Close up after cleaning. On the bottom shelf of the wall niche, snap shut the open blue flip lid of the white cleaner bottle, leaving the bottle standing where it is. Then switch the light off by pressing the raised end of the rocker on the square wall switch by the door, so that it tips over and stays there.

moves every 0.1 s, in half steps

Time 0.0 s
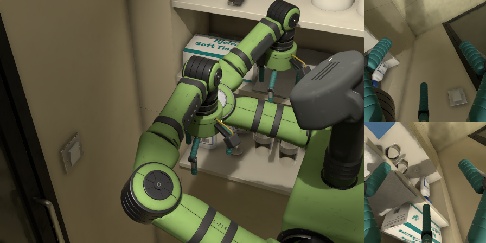C540 R552707533500600500460500408102e508682489 L501700464500600500460500408102e477660401

R500500500500500500460
R504498502503500497460 L494500492
R511496504506500495460 L485500479
R523492509515500490460 L469500466
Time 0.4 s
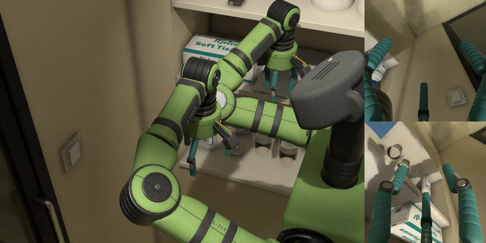C540 R553706533501600502460503408053e508682489 L499700462500600500460500408102e476660399

R537486513525498484460 L454500461e484504453
R545482519533498477460 L443500467e490496454
R549480524536498475469 L440500475e495492460
R544482531538498473500 L450500487
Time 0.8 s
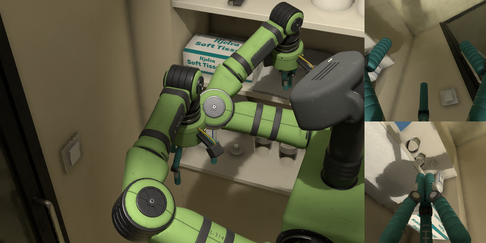C540 R561703536513597520462524410002e508684487 L490700457500600500460500408102e474660392

R540484534538498473500e492544488 L464500494
R530488535539498472500e493570495 L479500500
R518492534539496472500e496592501 L489500499e497504500
R504498533539494472500e501612502 Le500498500
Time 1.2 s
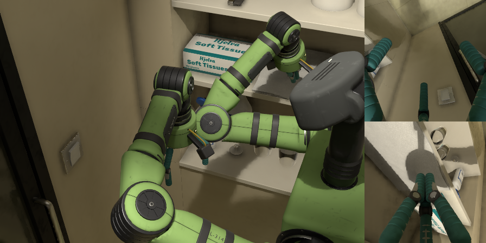C540 R565701542527587541470549418002e506694486 L487700457500600500460500408102e473660390

R490504532539494472500e509628495
R473512530538494470500e521644485
R458522528538494470500e536658475
R439534523536492472500e558672472
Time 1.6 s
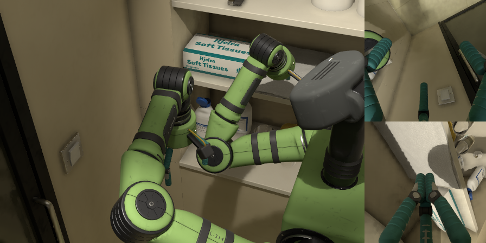C540 R561703547539570560482570431002e509717485 L487700456500600500460500408102e473660390

R422544519536490472500e583678474
R406556516535488473500e604672480
R397566514532486473500e611648476
R391574514529484475500e606620476
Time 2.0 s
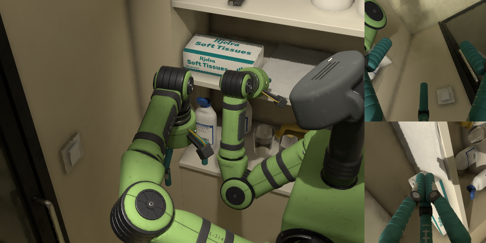C540 R546712550545549575499584446002e524746480 L487700456500600500460500408102e473660390

R390580515526484478500e595590479
R391584519523484481500e581566484
R393586525521484482500e566548491
R397586533517482483500e551534498
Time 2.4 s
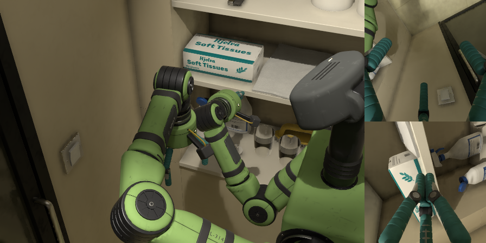C540 R530724553543534583512589457002e539759477 L487700456500600500460500408102e473660390

R402588542515482484500
R406588551514482486500
R410590558512482487500
R415590564510480487500
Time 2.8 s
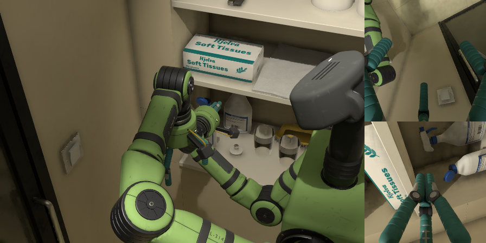C540 R513739560538523590524591467002e544762479 L487700456500600500460500408102e473660390

R420590570508480488500
R430584572507482489500
R439576570505484490500
R454562560502486493500
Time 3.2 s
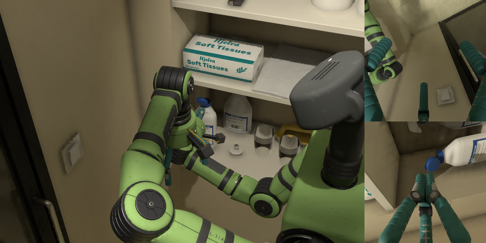C540 R500755572529516594535590474002e544761486 L487700457500600500460500408102e473660390

R468542546500490494500
R481524530
R492508515500496500500
hold
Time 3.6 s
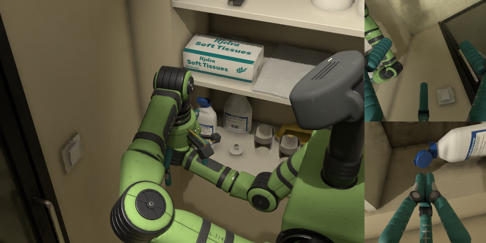C540 R497759577525515595537590476002e543760490 L487700457500600500460500408102e473660390

hold
hold
hold
R500502513e500496516
R501504526e499494524
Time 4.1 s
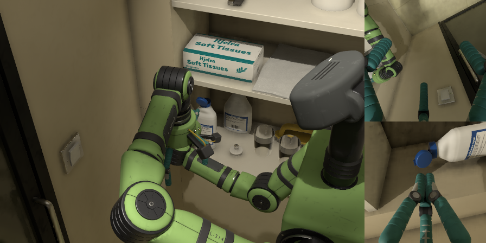C540 R497759577525515596537590476002e544760490 L487700456500600500460500408102e473660390

R503504544
R505506556
R509502560
R511498556
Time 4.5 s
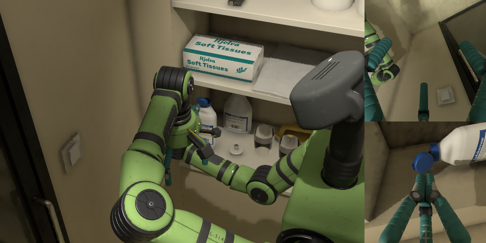C540 R498760586525515596537590476002e543758496 L487700457500600500460500408102e473660390

R515490548
R515480542 L500500500
R518478540
R520482538
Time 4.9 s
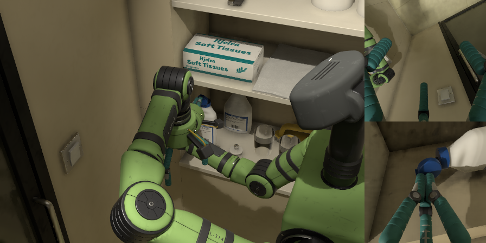C540 R500758593525515596537590476002e543757500 L487700456500600500460500408102e473660390

R520492538497500500500
R518500537496500501500
R517510535493500501500
R516518534490500503500
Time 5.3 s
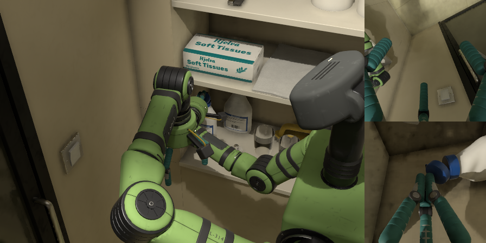C540 R503757599525517595537589474002e544756503 L487700457500600500460500408102e473660390

R512522527491500502500
R507524518491500502500
R504522507496500501500
R503516503
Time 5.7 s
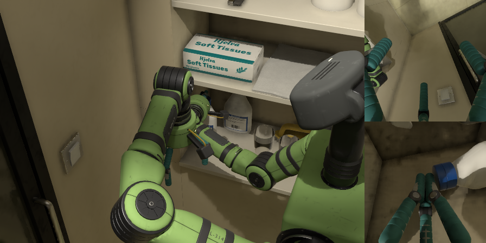C540 R505760603525522594535589470002e544755505 L487700456500600500460500408102e473660390

hold
R501514502
R501504502499500498500e505502506
R500494500502500499500
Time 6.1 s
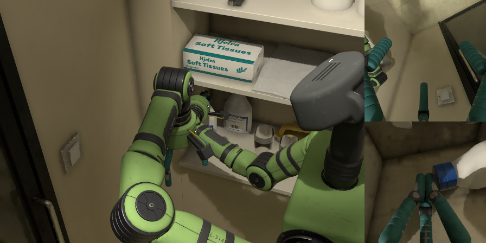C540 R505760603525521595535589471002e544755505 L487700456500600500460500408102e473660390

R496486483503500497500
R491480468506500498500
R491484465
hold
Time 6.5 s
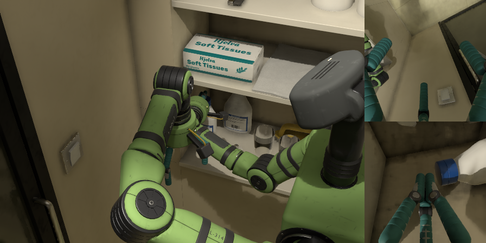C540 R504758599525519595537589473002e545757503 L487700457500600500460500408102e473660390

hold
hold
hold
hold
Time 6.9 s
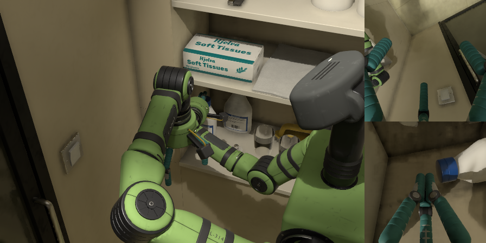C540 R504757598525518595537589473002e545757503 L487700457500600500460500408102e473660390

hold
R499498498
R499498498
hold
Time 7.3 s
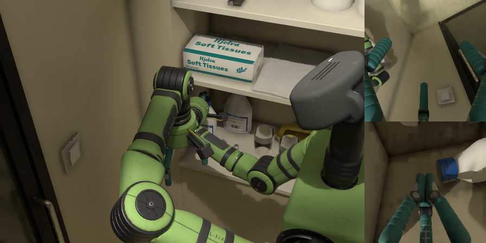C540 R504757598525518595537589473002e545757503 L487700456500600500460500408102e473660390

hold
R498500491 L489504509501500504460
R494500481 L476508518505500509460
R490500464 L453518534510500521460
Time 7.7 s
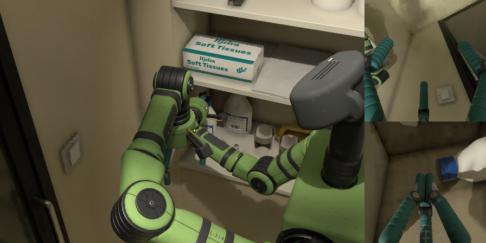C540 R503757597525518595537589473002e545757502 L485700458498600501460500408091e473660391

R487502451 L434526549515500530460
R484502440 L418532561517500535460
R483502436 L409536569518500540460
R483504433 L406536572519500541460
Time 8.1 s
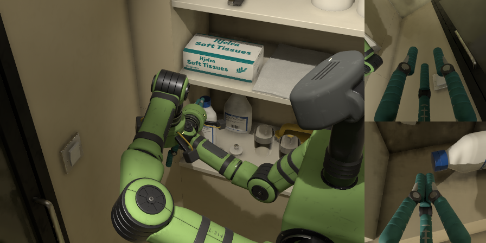C540 R501757588525518595537589473002e544759496 L473705467481598509460501408017e473662394

R481504432e499510464 L405536573521500543500
R481506432 L406534572521500543500
R481506432 L406534572521500543500
R481508432 L406534572521500543500
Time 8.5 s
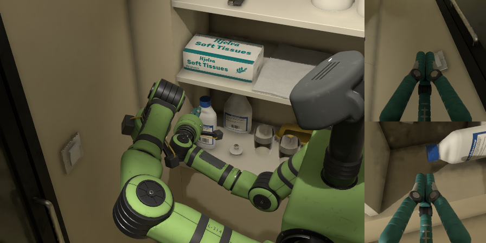C540 R498758577525518595537589473002e544761490 L458711479458589519460501408002e473665399

R481510432500502500540 L406534572521502543500
R483510436500502500540 L406534572521502543500
R484510440500500500540 L408534571521500543500
R487508451500500500540 L414530565521500540500
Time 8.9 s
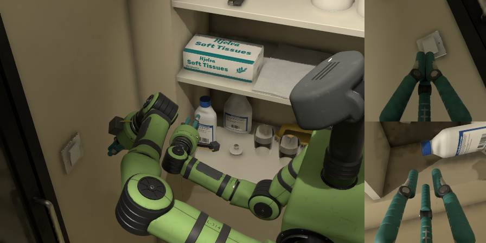C540 R495760566525518595537589473038e543761483 L442717491439574528460502409002e473671405

R489506459500500500540 L424526559518500537500
R494504471500500500540 L444520545513502528500
R496504480500500500537 L462514530508502519500
L480506517
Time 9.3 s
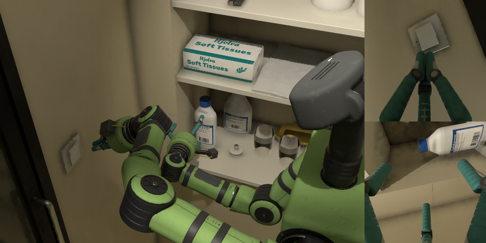C540 R493761560525518595537589473102e543762479 L431721499427559534459502409002e473676410

L492502506504500505500
hold
L500502500
hold
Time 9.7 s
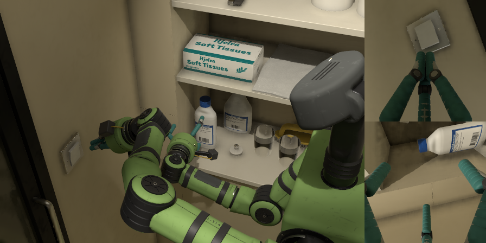C540 R493761559525518595536589473102e543762479 L430721500426557535459503409002e473677411

hold
hold
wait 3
L491510502
L478524505
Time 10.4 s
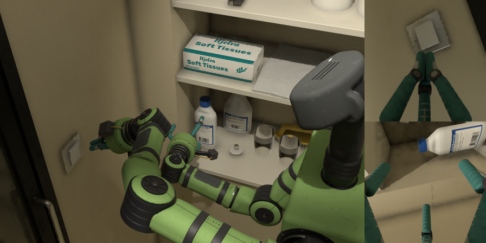C540 R493761560525518595537589473102e543762479 L430721500426557535459503409002e473677411

L462540511
R498502501 L450548516
L449542517
L453528516
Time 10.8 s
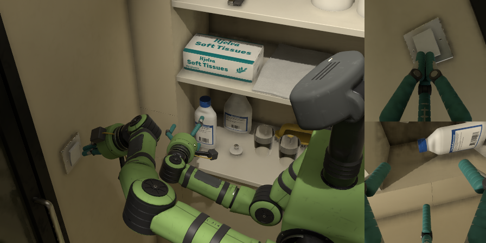C540 R493761560525519595537589473102e543762479 L423728502426558535459503409002e473683414

L463512513
L472504511
L479500510
L485500507
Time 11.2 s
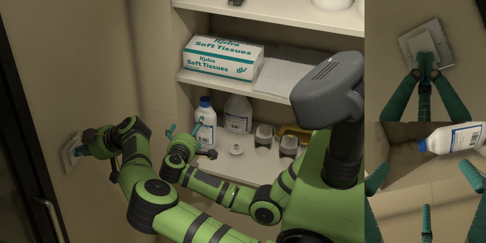C540 R493761560525518595536589473102e543762479 L417730504426557535459503409002e475686417

hold
L498500501
R500500500 L512500495
L529496488500500500540
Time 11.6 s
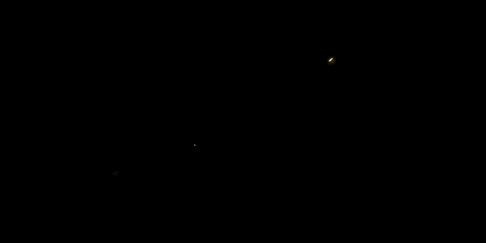C540 R493761560525518595536589473102e543762479 L417730504426557535459503409002e475686417

L552484477500500500540
L566468473500500500540
L566454476500500500540
L557450481500500500540
